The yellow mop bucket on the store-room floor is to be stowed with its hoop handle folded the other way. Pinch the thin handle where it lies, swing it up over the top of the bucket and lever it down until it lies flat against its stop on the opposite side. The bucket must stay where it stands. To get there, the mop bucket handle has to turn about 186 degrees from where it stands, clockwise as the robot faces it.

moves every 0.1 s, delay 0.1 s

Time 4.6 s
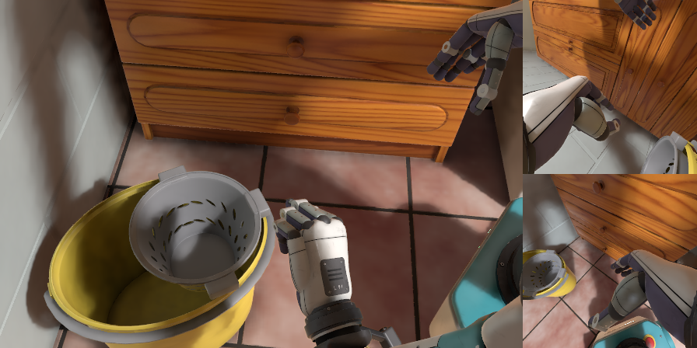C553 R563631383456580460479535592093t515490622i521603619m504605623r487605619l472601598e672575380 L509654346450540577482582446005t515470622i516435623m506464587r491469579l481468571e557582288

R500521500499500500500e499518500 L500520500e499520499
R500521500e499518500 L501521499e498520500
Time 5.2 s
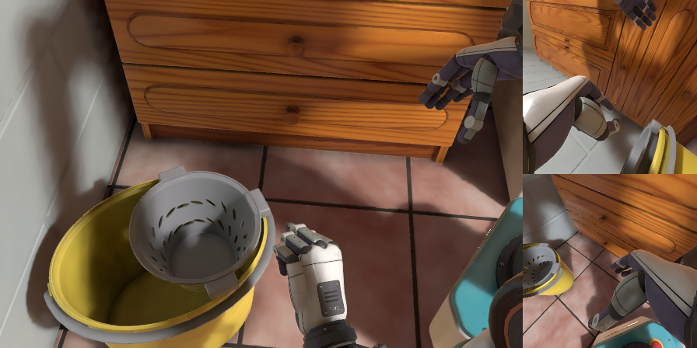C553 R563646383456580459479535591093t515490622i521603619m504605623r487605619l472601598e672587380 L509668346450540577482582446005t515470622i516435623m506464587r491469579l481468571e557595288

R501520500e500517501 L500520500e500520498
R501521500e499517501 L501521500e499520500
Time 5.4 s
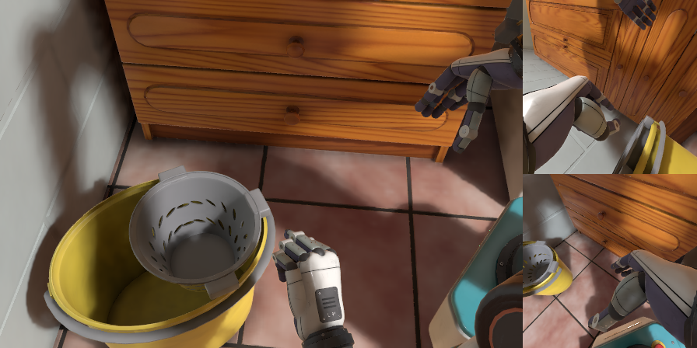C553 R563650383456580459480536591093t515490622i521603619m504605623r487605619l472601598e672591380 L509673346450540577482582446005t515470622i516435623m506464587r491469579l481468571e556600289

R501522499e499517500 L501522499e498520501
R500521500e499517500 L499521500e498520500
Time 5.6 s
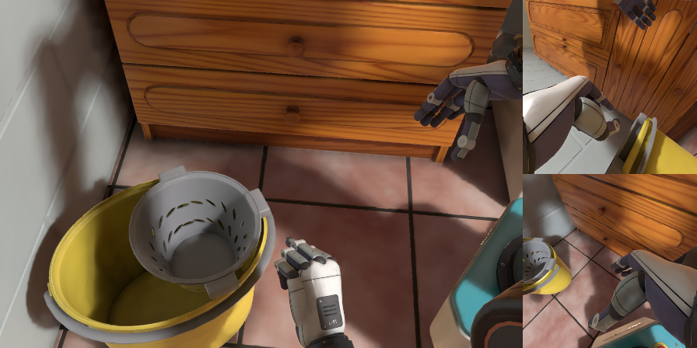C553 R564655382456580459479535591093t515490622i521603619m504605623r487605619l472601598e672595380 L509678345450540577482582446005t515470622i516435623m506464587r491469579l481468571e556604288

R499521501e498517500 L499521501e498520500
R499521501e498517501 L499521501e498520502
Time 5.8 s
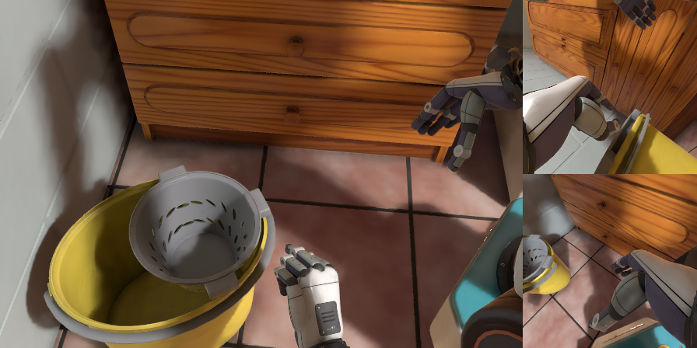C553 R564660382456580459479535591093t515490622i521603619m504605623r487605619l472601598e672599380 L509683345450540577482582446005t515470622i516435623m506464587r491469579l481468571e556609288

R500521500e498516501 L500520501e498520502
R500519500e499515500 L500519500e498519500
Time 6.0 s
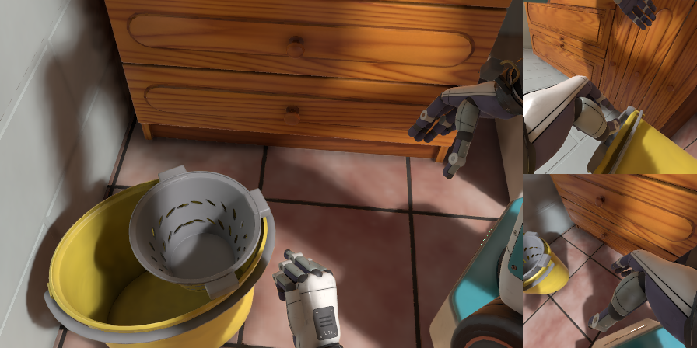C553 R564665383456580459480535591093t515490622i521603619m504605623r487605619l472601598e671603380 L509688346450540577482582446005t515470622i516435623m506464587r491469579l481468571e555614289

R500521501e499516500 L500520500e498519500
R500521502e499516501 L500520500e498520500
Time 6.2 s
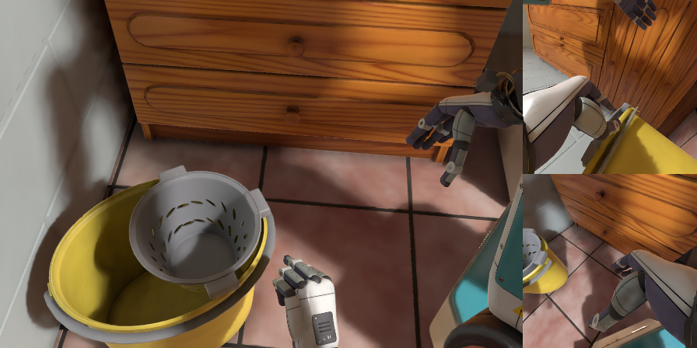C553 R563669382456580459480535591093t515490622i521603619m504605623r487605619l472601598e671606380 L509692345450539577482582446005t515470622i516435623m506464587r491469579l481468571e554618289

R500493502e501500498 L500492501e507497488
R501492501500500500500e500494500 Le501492500
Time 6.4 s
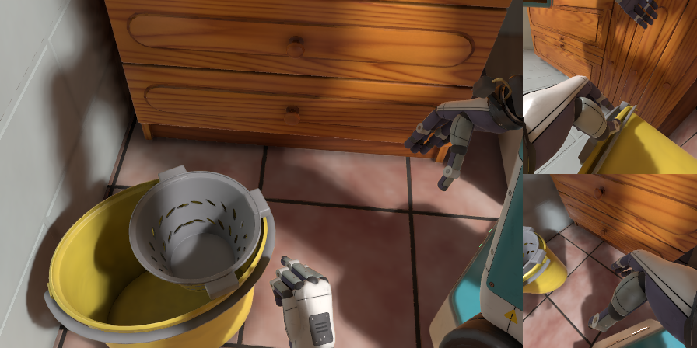C553 R563670383456580459480535591093t515490622i521603619m504605623r487605619l472601598e671608380 L507692347449538577481583447005t515470622i516435623m506464587r491469579l481468571e554620289

hold
R503496501500500500500e501495501 Le497497506
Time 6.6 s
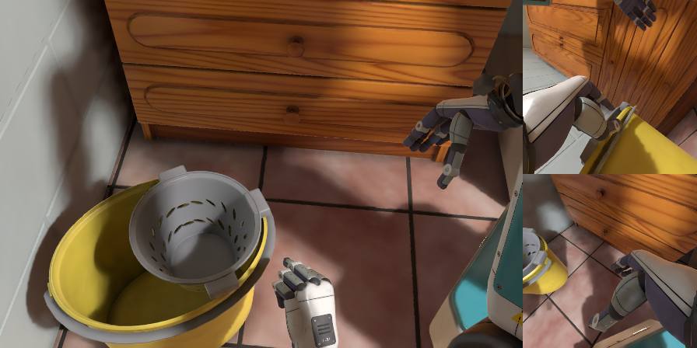C553 R563670383456580459480535591093t515490622i521603619m504605623r487605619l472601598e671608380 L509693345450540577483582446005t515470622i516435623m506464587r491469579l481468571e555619288

Re501495500
R502503501 L500495501e500497500
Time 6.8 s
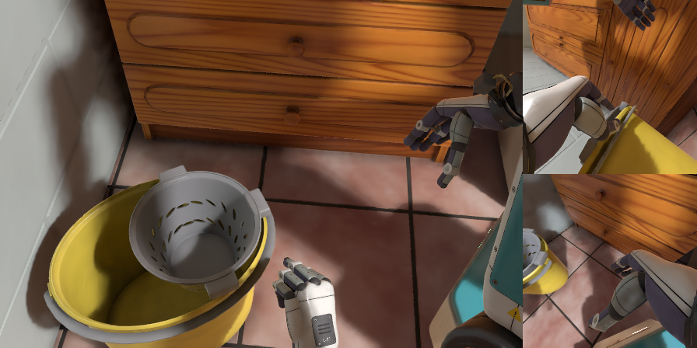C553 R563669382456580459480535591093t515490622i521603619m504605623r487605619l472601598e671607380 L509693345450540577482582446005t515470622i516435623m506464587r491469579l481468571e554619289

L499495502
Re501497496
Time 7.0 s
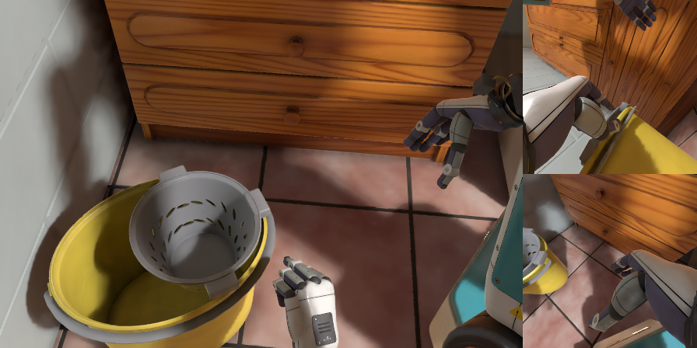C553 R563669382456580460480535591093t515490622i521603619m504605623r487605619l472601598e671607380 L509691346450539577482582446005t515470622i516435623m506464587r491469579l481468571e554619289

Re499495484
Re498491474
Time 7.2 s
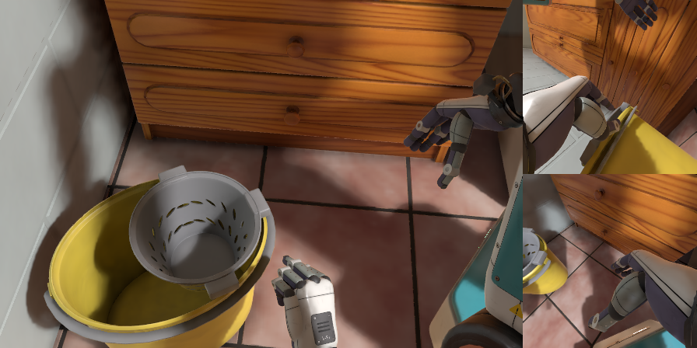C553 R563670383456580459480535591093t515490622i521603619m504605623r487605619l472601598e671606379 L509692346450540577482582446005t515470622i516435623m506464587r491469579l481468571e554618289

Re495490471
Re496493480
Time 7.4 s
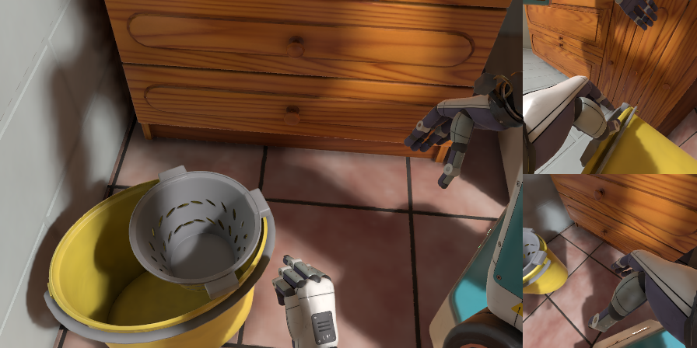C553 R563670383456580459480535591093t515490622i521603619m504605623r487605619l472601598e670605374 L509691346450540577482582446005t515470622i516435623m506464587r491469579l481468571e554618289

hold
R500500500
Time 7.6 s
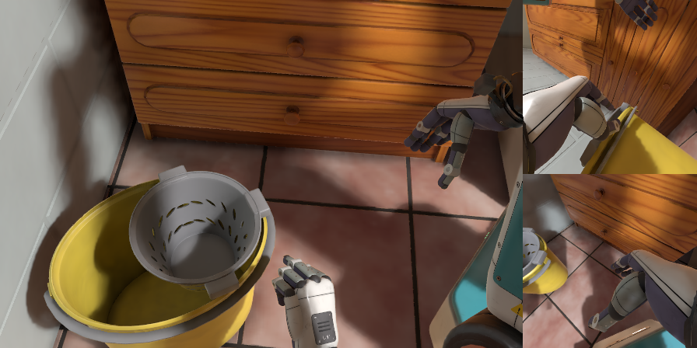C553 R563670383456580459480535591093t515490622i521603619m504605623r487605619l472601598e669603369 L509691346450540577482582446005t515470622i516435623m506464587r491469579l481468571e554618289

hold
hold
L498510502498504499500t500502500i499498500
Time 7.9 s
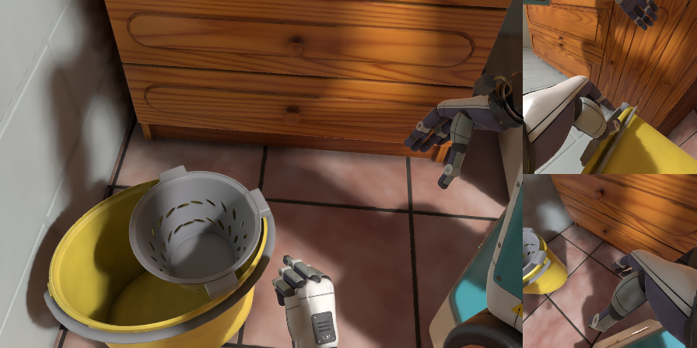C553 R563670383456580459480535591093t515490622i521603619m504605623r487605619l472601598e669603369 L509691346450540577482582446005t515470622i516435623m506464587r491469579l481468571e554618289

L496519505496508499500
L494517508496508499500
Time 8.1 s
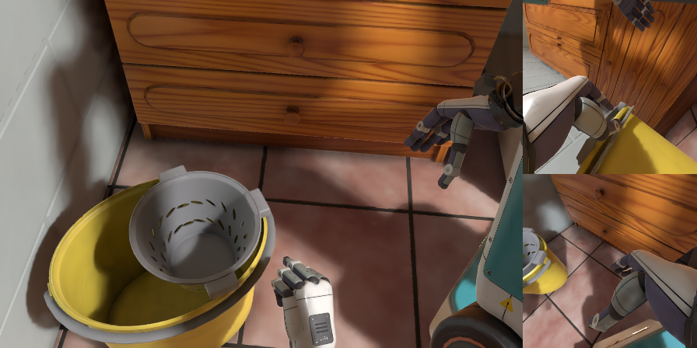C553 R563670383456580459480535591093t515490622i521603619m504605623r487605619l472601598e669603369 L508694346453542578480581445006t515471622i515434623m506464587r491469579l481468571e552619290

L494510509497505499500i500499500
L492504509498503499500
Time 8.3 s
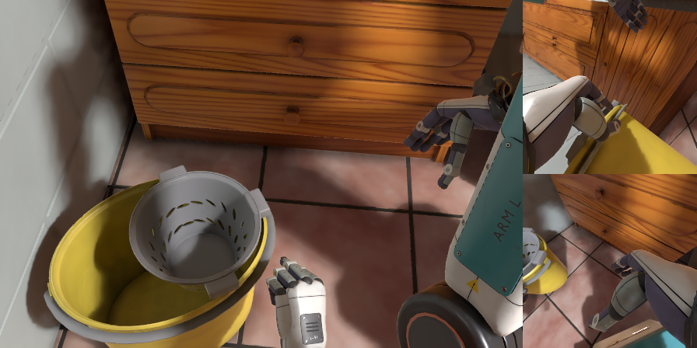C553 R563670383456580459480535591093t515490622i521603619m504605623r487605619l472601598e669603369 L507698348458544579478580444008t515472622i515434623m506464587r491469579l481468571e546621296

L491501509t500498500i500502500
L490499509t500495500i501505499
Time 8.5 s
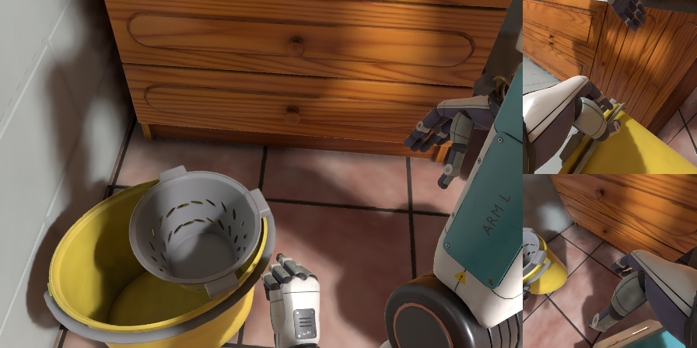C553 R563670383456580459480535591093t515490622i521603619m504605623r487605619l472601598e669603369 L505698350459545580477579444008t515472622i515433623m506464587r491469579l481468571e544621298

L491499508i501505499
L493499505t500496500i500502500
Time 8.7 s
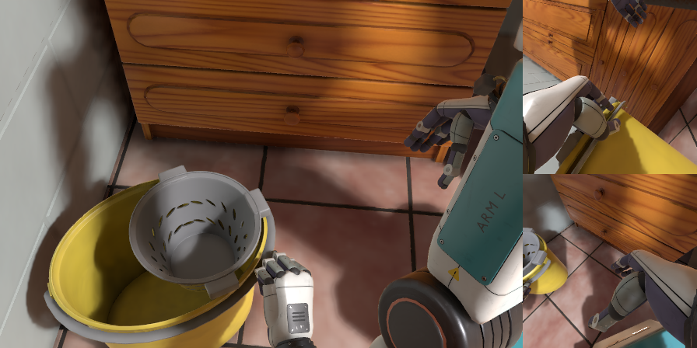C553 R563670383456580459480535591093t515490622i521603619m504605623r487605619l472601598e669603369 L503698352460545580477579444003t515469622i516437622m506464587r491469579l481468571e542622300

L497500503t500496500i499498500
Lt500496500
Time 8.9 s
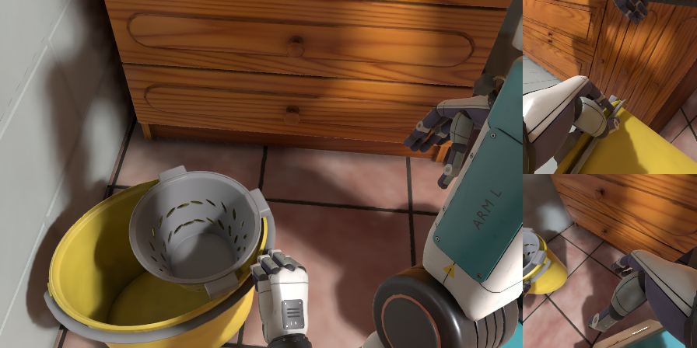C553 R563670383456580459480535591093t515490622i521603619m504605623r487605619l472601598e669603369 L502698353460545580477579444001t515466622i516438622m506464587r491469579l481468571e541622300

Lt500496500i500502500
Lt500501500i501504499
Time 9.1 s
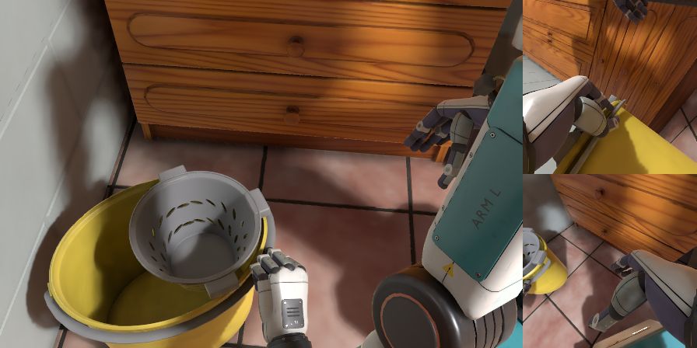C553 R563670383456580459480535591093t515490622i521603619m504605623r487605619l472601598e669603369 L502698354460545580477579443000t515464622i516437622m506464587r491469579l481468571e541622301

Li501505499
hold
Lt500498499i499494501
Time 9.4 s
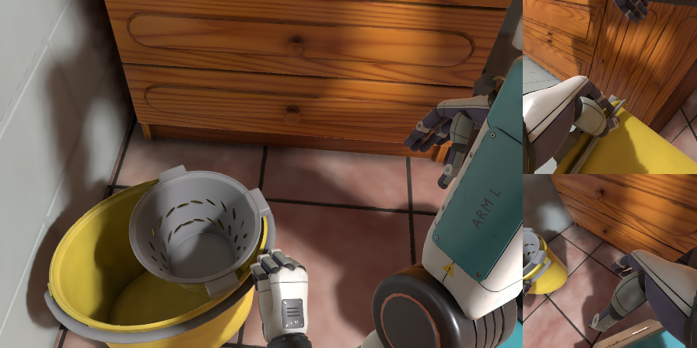C553 R563670383456580459480535591093t515490622i521603619m504605623r487605619l472601598e669603369 L502698354460545580477579444000t515466622i516439622m506464587r491469579l481468571e541622301

Lt501493498i500499500m500500498r500501498l501500499
Lt501491497i500502499m500502496r500501496l502500497
Lt501491497i501505499m500502496l502501496
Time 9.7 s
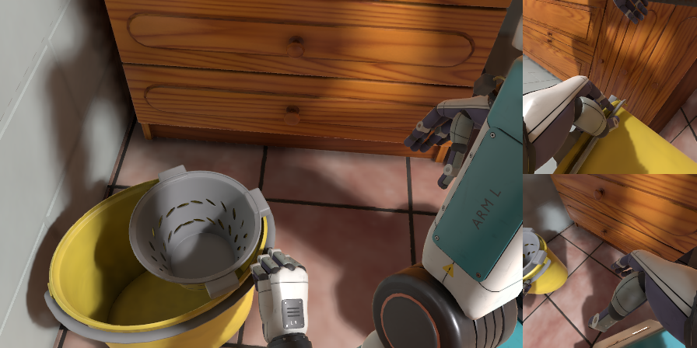C553 R563670383456580459480535591093t515490622i521603619m504605623r487605619l472601598e669603369 L502698354460545580477579443000t516463621i516437622m506464586r491469578l482468570e541622301

Lt500494498m500502496r500501496l502501496
Lt500497499i500501500m501502496r500501496l502501496
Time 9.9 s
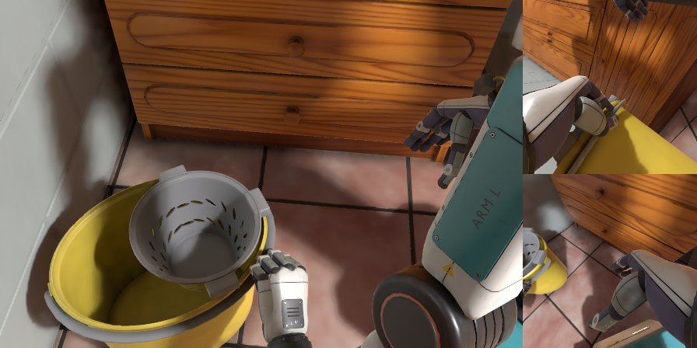C553 R563670383456580459480535591093t515490622i521603619m504605623r487605619l472601598e669603369 L502698354460545580477579444000t516461621i516438622m506466583r491469576l483469567e541622301

Li500502500m501501496r500501496l501500496
Lm500501496r500501496
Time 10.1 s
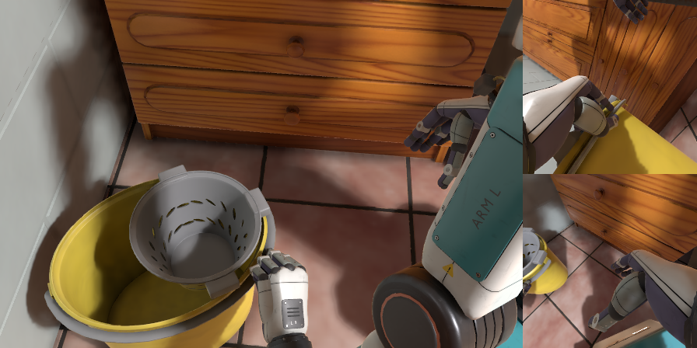C553 R563670383456580459480535591093t515490622i521603619m504605623r487605619l472601598e669603369 L502698354460545580477579444000t516461621i516437622m507467581r491470573l483470564e541622301

Lt500496499m500501496r500501496l501500498
Lt500493499i501506499m500501496r500501496l501500498
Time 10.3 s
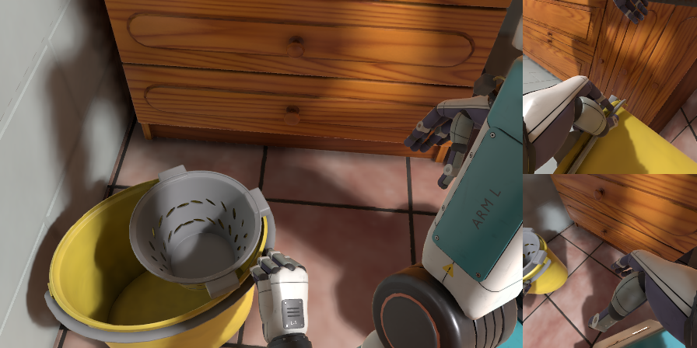C553 R563670383456580459480535591093t515490622i521603619m504605623r487605619l472601598e669603369 L502698354460545580477579444000t516462621i516438622m507467578r491471571l483469562e541622301

Lm500500496r500501496l500500498
Lt500492498i501506499r500500496
Lt500491497i501507498m500500497
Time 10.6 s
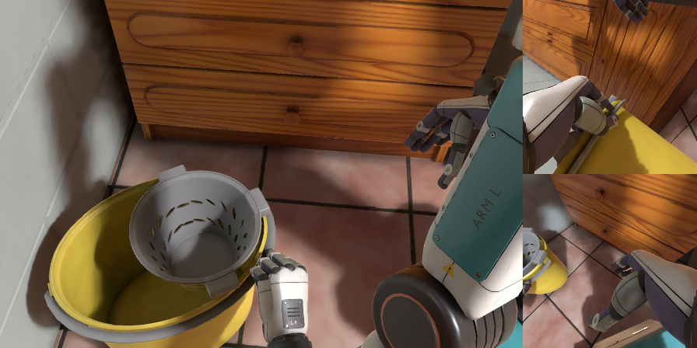C553 R563670383456580459480535591093t515490622i521603619m504605623r487605619l472601598e669603369 L502698354460545580477579444000t516461622i516439622m507467575r492472569l483470560e541622301

Lt500491497r500500497l501499500
Lt500491497r500500497l501499499
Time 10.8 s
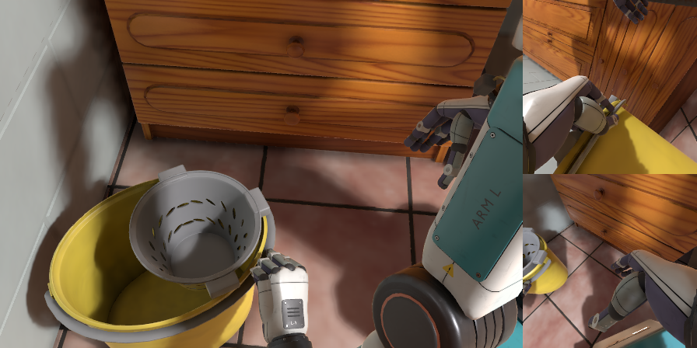C553 R563670383456580459480535591093t515490622i521603619m504605623r487605619l472601598e669603369 L502698354460545580477579444000t516460622i516439622m507467573r492471568l483469559e541622301

L500499500499499500500m500500499
L500494501497495500500t500492497
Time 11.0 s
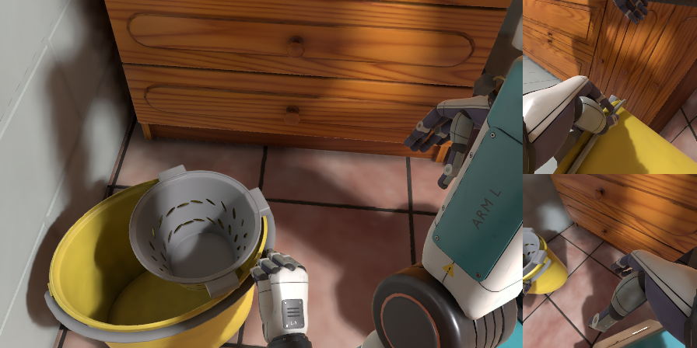C553 R563670383456580459480535591093t515490622i521603619m504605623r487605619l472601598e669603369 L502698354459545579478579443000t516460622i516438622m507467573r492471566l483469558e541622301

L501488501495491500500t500493498i501507499r500499498l501500501
L501483503494488500500m500500501
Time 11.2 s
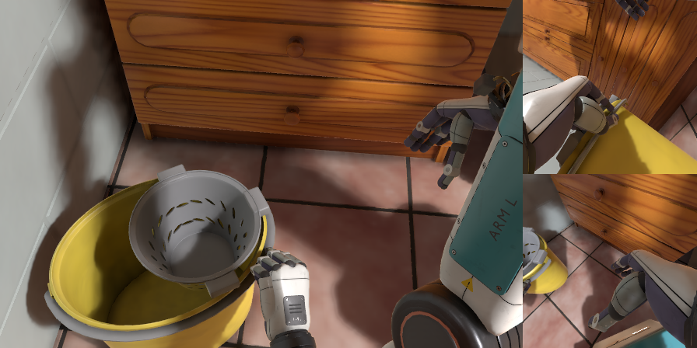C553 R563670383456580459480535591093t515490622i521603619m504605623r487605619l472601598e669603369 L502697354456548576481578440000t516460622i516438622m507467572r492471566l483469558e545621296

L501479505492486499500t500492497i501508498
L500478507489486499500t500491497i501508498m500501500
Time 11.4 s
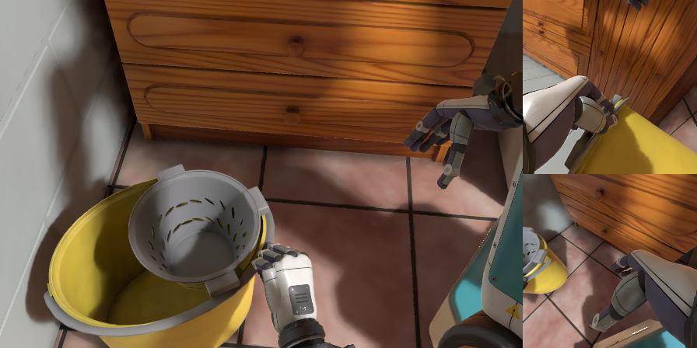C553 R563670383456580459480535591093t515490622i521603619m504605623r487605619l472601598e669603369 L502693355449552569487574434000t515460622i516439622m507467573r492471566l483469558e553618288

L499479509487487498500m500500499
L497481510486488498500t501491497
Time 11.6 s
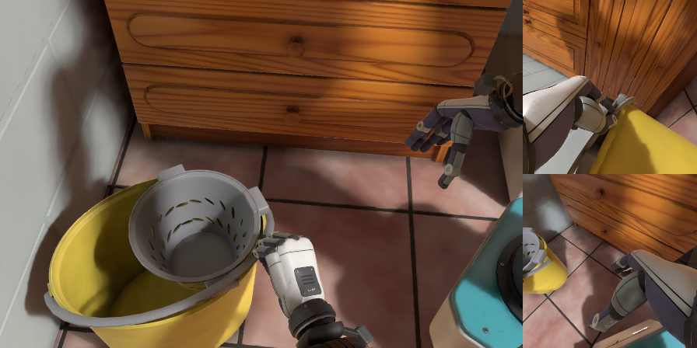C553 R563670383456580459480535591093t515490622i521603619m504605623r487605619l472601598e669603369 L501689356443559558495568427000t515459622i516439622m507467572r492471566l483469558e561614281

L496482510485490498500
L496484512484491498500
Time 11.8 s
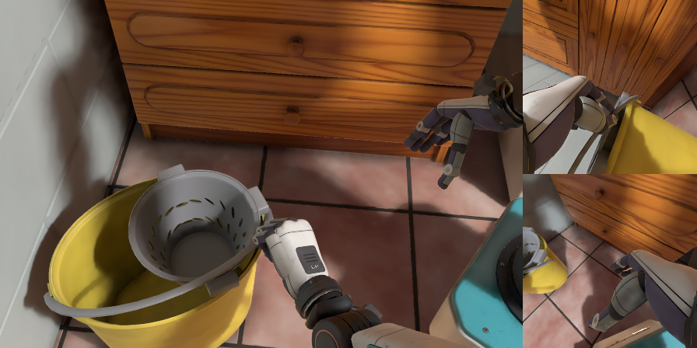C553 R563670383456580459480535591093t515490622i521603619m504605623r487605619l472601598e669603369 L501685358440566546503559420000t515459622i516440622m507467572r492471566l483469558e568611278

L496485513484492499500
L496487514484492500500
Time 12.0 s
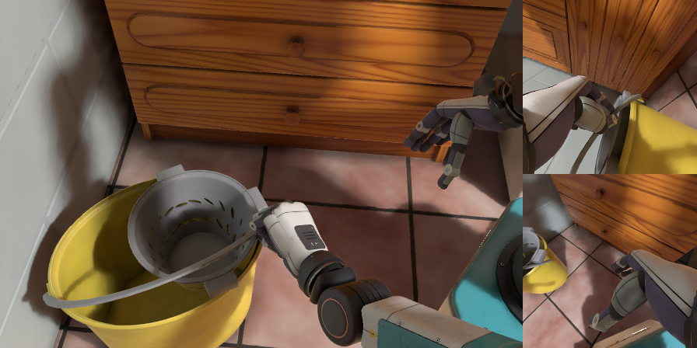C553 R563670383456580459480535591093t515490622i521603619m504605623r487605619l472601598e669603369 L500682360439572534509549413000t514459622i516440622m507467572r492471566l483469558e572609276

L496489514483493500500
L495491516483493500500
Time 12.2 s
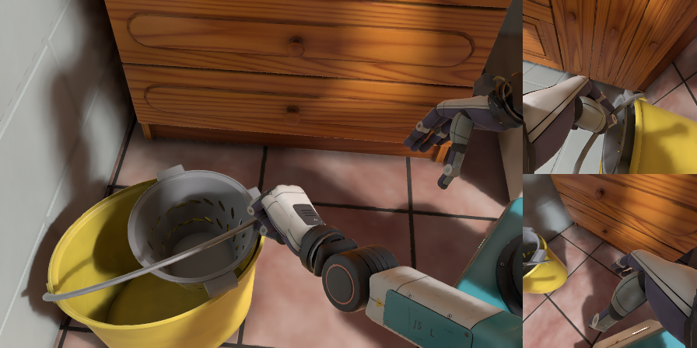C553 R563670383456580459480535591093t515490622i521603619m504605623r487605619l472601598e669603369 L499680362437575521515538409000t514459622i516440622m507467572r492471566l483469558e575609277

L494492516483494500500
L494493516482495500500t503492497i500506499m500500501
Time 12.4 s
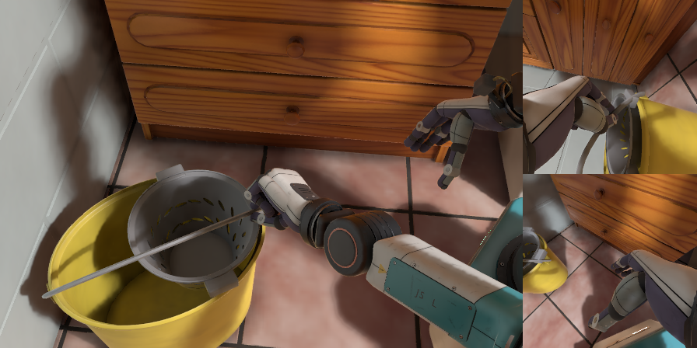C553 R563670383456580459480535591093t515490622i521603619m504605623r487605619l472601598e669603369 L497678365437577508519526405000t514459622i516440622m507467572r492471566l483469558e577611280

L494494516482495501500t503493497i500504499
L494496517482496501500t502495498i500502499m500500502r499500500l500500503
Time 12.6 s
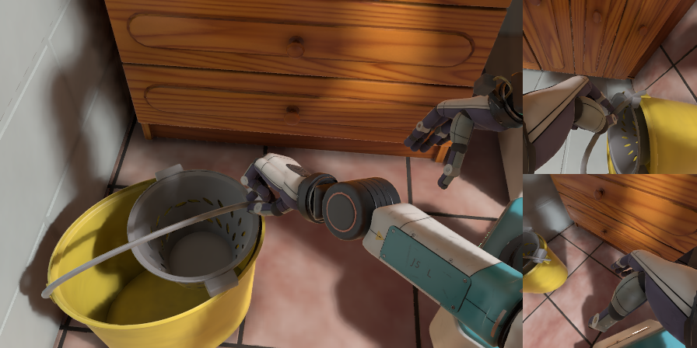C553 R563670383456580459480535591093t515490622i521603619m504605623r487605619l472601598e669603369 L496676368436577495523512403000t515459622i516440622m507467572r492471566l483469558e576614284

L494498517482497500500t502495498m500500503r500500501l500500504e482515524
L494500517482498499500m500500504r500500502l500500504e476514522
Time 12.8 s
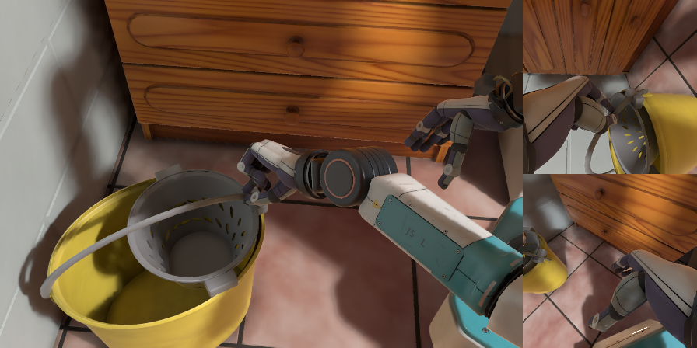C553 R563670383456580459480535591093t515490622i521603619m504605623r487605619l472601598e669603369 L495676372436575483525499403000t515458622i516440622m507467573r492471567l483469559e576617290

L494501516481500500500i500503500m500500504l501500504e474513524
L494503515481502500500e470512522
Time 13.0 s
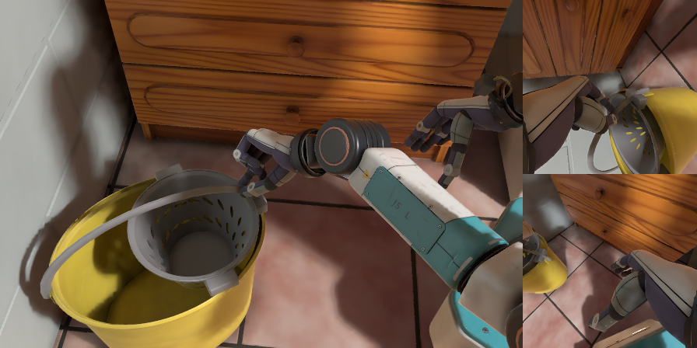C553 R563670383456580459480535591093t515490622i521603619m504605623r487605619l472601598e669603369 L493675375437572472526486405000t515458622i516440621m507467574r492471569l483469561e570620295

L494504514482503500500e473510523
L495505513482504499500m500500503r499500500e480508526
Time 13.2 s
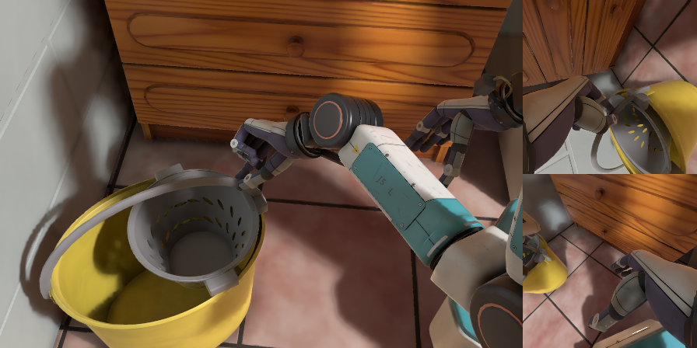C553 R563670383456580459480535591093t515490622i521603619m504605623r487605619l472601598e669603369 L492676378436567463524472407000t515458622i516440622m507467575r492471570l483469562e564623300

L495507512482505499500e477506524
L496508511483506499500t502494498i500503499e471504519
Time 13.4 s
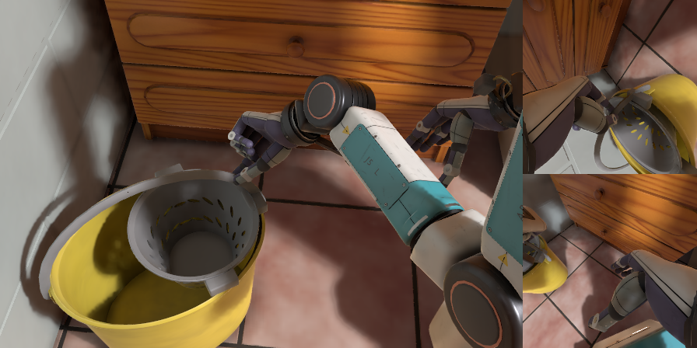C553 R563670383456580459480535591093t515490622i521603619m504605623r487605619l472601598e669603369 L490676381435562457521460411000t515459622i516440622m507467575r492471570l483469562e559625306

L497508508483507500500t503492498i501505499m500500502r500500498e475503517
R500499500 L496508508483508500500t503492497m500500501r500500497l501500500
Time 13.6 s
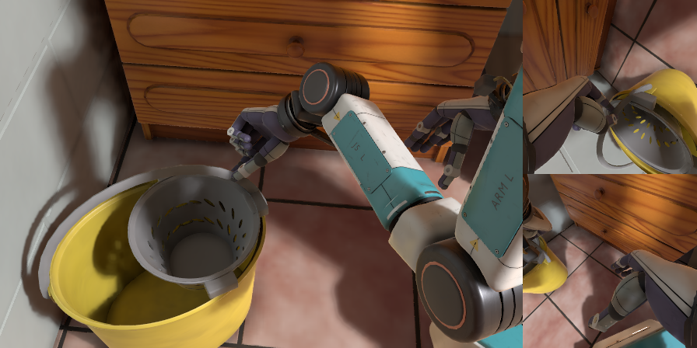C553 R563670382456580459480535591093t515490622i521603619m504605623r487605619l472601598e669603369 L490678383433556452517449416000t515458622i516440622m507467575r492471570l483469562e553626310

L496508509484508499500l501500499
L497507510484509499500t501495498i500503499
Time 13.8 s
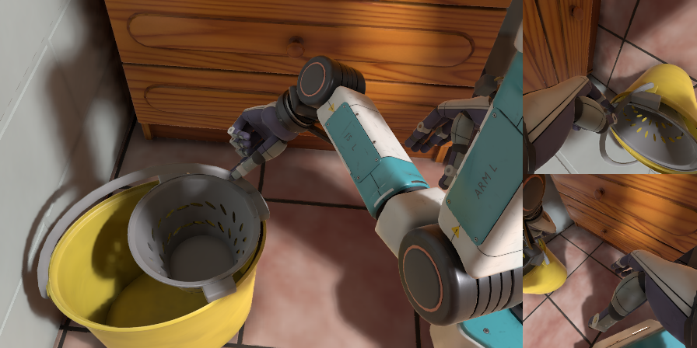C553 R563670382456580459480535591093t515490622i521603619m504605623r487605619l472601598e669603369 L489679385430550449512438423000t516458622i516440622m507467575r492470570l483469562e550626314

R500500501 L497507509484509499500m500500502r500500499l500500501e477498516
L497507507485510499500e475496514
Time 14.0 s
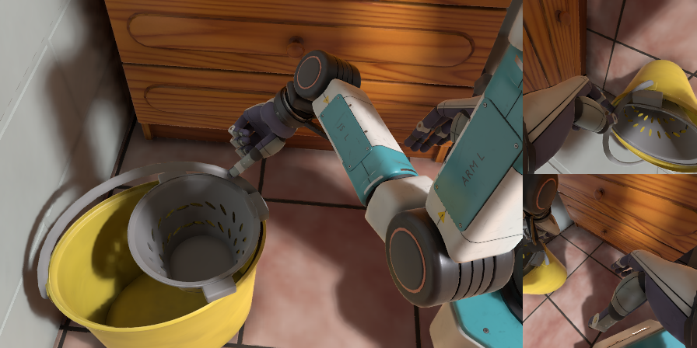C553 R563670383456580459480535591093t515490622i521603619m504605623r487605619l472601598e669603369 L488681387426544448506429430000t516458622i516440622m507467575r492471569l483469561e547626319

R500500500 L497508506485510499500m500500503l501500502
R500500499 L498509505485510499500
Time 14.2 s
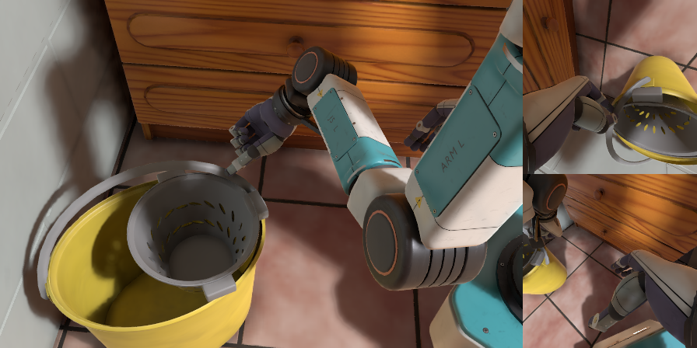C553 R563670383456580459480535591093t515490622i521603619m504605623r487605619l472601598e669603369 L487682388423538449501421439000t516458622i516440622m507467575r492471569l483469562e541626322

L498510505485510498500
L498510505486510498500
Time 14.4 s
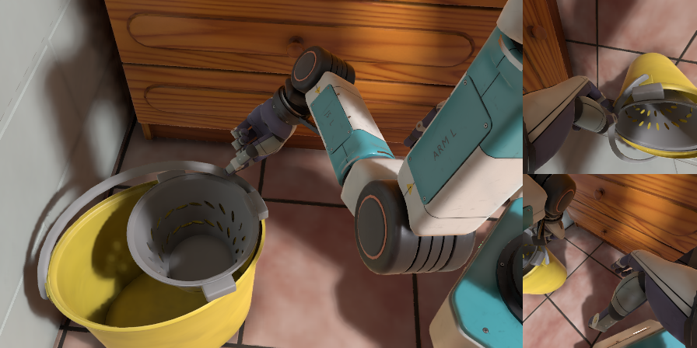C553 R563670383456580459480535591093t515490622i521603619m504605623r487605619l472601598e669603369 L487684390419533451496414449000t516458622i516440622m507467576r492470570l483469562e539625326

L498510505486511498500
L499511505486511497500
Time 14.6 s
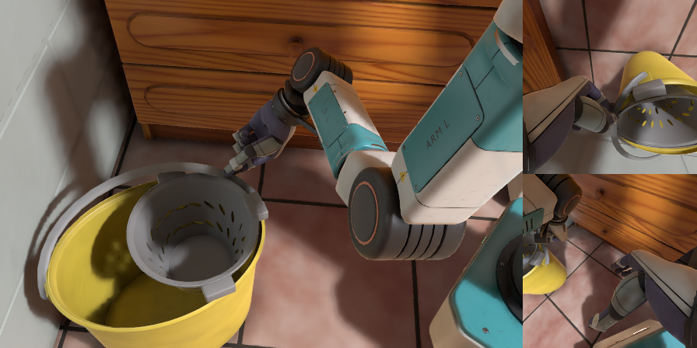C553 R563670383456580459480535591093t515490622i521603619m504605623r487605619l472601598e669603369 L486687391416529454491409459000t517458622i516440622m507467576r492470570l483469562e537625330

L499512504486511496500
L499512503486511495500
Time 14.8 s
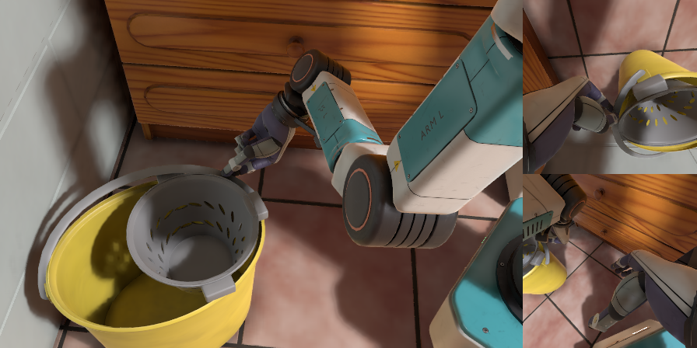C553 R563670383456580459480535591093t515490622i521603619m504605623r487605619l472601598e669603369 L486689392413526459485406471000t517458622i516440622m507467576r492470570l483469562e536624333

L499511502486510494500
L499511501487510493500t498495498r499500500l500499502
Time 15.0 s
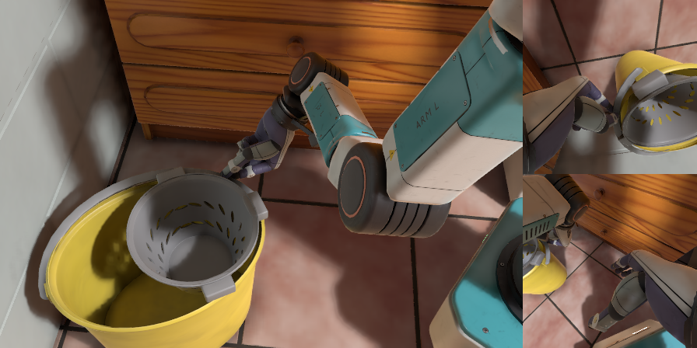C553 R563670383456580459480535591093t515490622i521603619m504605623r487605619l472601598e669603369 L485692393411526463480404483000t517458622i516440622m507467576r492470570l483469562e535624336

L499511501487510493500
L500510501488508493500
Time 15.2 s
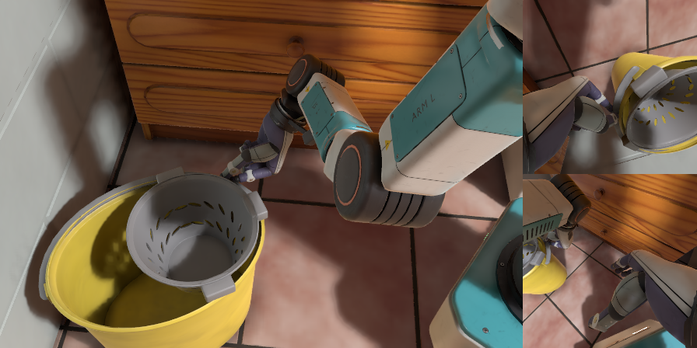C553 R563670383456580459480535591093t515490622i521603619m504605623r487605619l472601598e669603369 L485695393409527467474404494000t517458622i516440622m507467576r492470570l483469563e534623339

L500508500490506493500t499496499r500500499l501500501
L500505499492505495500t499498500i500501500m500500501r500500499
